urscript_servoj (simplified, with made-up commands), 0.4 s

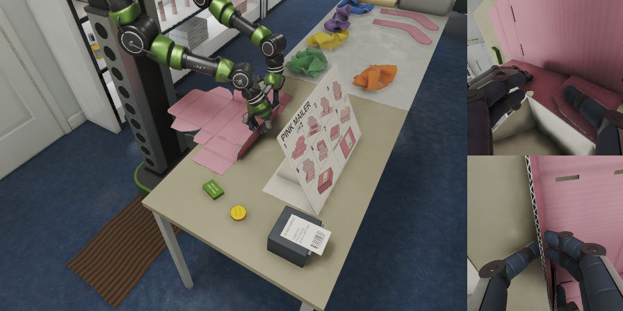R joints -21 8 68 -11 -43 -148, 517 -50 811, -10 13 -99, -99 5 11, 0, tips 0 -8 144, 12 6 146, -12 6 146. L joints -9 4 72 7 -61 -91, 495 41 832, 8 -74 -66, 25 66 -71, 48, tips 0 32 145, 12 -33 147, -12 -33 147. Torso joints 783. Base. Camera 935 -807 1597, -40 56 -73, 84 54 -5
right: servoj([-0.3579, 0.1441, 1.1790, -0.1997, -0.7454, -2.5766])
right: rq_move(255)
right: set_thumb([0.000, -0.008, 0.144])
right: set_index([0.012, 0.006, 0.146])
right: set_middle([-0.012, 0.006, 0.146])
left: servoj([-0.1584, 0.0612, 1.2545, 0.1239, -1.0675, -1.5859])
left: rq_move(158)
left: set_thumb([0.000, 0.032, 0.145])
left: set_index([0.012, -0.033, 0.147])
left: set_middle([-0.012, -0.033, 0.147])
set_torso([0.783])
set_base([0.000, 0.000, 0.0000])

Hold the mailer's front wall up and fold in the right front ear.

right: servoj([-0.3574, 0.1431, 1.1733, -0.2012, -0.7416, -2.5756])
right: set_thumb([0.000, 0.020, 0.126])
right: set_index([0.012, -0.019, 0.132])
right: set_middle([-0.012, -0.017, 0.133])
left: servoj([-0.0154, -0.0210, 1.3620, 0.1618, -1.1122, -1.7474])
left: rq_move(150)
left: set_thumb([0.000, 0.036, 0.146])
set_base([0.000, 0.000, -0.0001])
